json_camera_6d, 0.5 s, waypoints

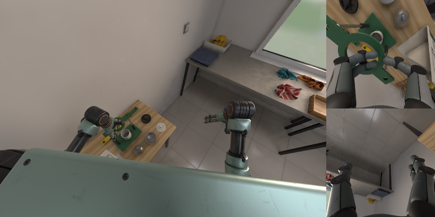R 328 74 638, 15 29 95, -98 -5 17, 126, tips 0 -75 146, 12 74 147, -12 74 147. L -290 137 677, -3 45 89, 9 89 -44, 10, tips 0 14 129, 12 -13 131, -12 -13 132. Base. Camera 892, 0 -53 -85
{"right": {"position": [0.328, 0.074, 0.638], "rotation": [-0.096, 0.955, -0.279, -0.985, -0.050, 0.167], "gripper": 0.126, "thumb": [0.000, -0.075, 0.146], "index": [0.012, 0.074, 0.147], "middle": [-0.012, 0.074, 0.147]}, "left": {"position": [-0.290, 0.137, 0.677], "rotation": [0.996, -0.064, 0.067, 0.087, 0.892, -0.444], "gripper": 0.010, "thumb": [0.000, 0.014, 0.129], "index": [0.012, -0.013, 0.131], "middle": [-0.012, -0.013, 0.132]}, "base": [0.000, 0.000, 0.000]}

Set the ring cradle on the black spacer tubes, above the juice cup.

{"right": {"position": [0.328, 0.073, 0.638], "rotation": [-0.096, 0.955, -0.279, -0.985, -0.050, 0.167], "gripper": 0.126, "thumb": [0.000, -0.075, 0.146], "index": [0.012, 0.074, 0.147], "middle": [-0.012, 0.074, 0.147]}, "left": {"position": [-0.290, 0.144, 0.687], "rotation": [0.996, -0.065, 0.067, 0.088, 0.893, -0.442], "gripper": 0.000, "thumb": [0.000, -0.005, 0.117], "index": [0.012, 0.008, 0.115], "middle": [-0.012, 0.008, 0.117]}, "base": [0.000, 0.000, 0.000]}
